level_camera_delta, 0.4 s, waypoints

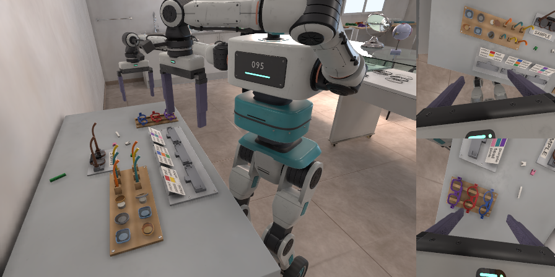R -353 396 1173, -2 100 -4, -86 -3 -51, 128. L -73 279 648, 0 100 0, -69 0 72, 128. Base. Camera 534, -2 48 88, 100 3 0

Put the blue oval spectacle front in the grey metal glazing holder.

R492525516504523497500 L500501500500500500500
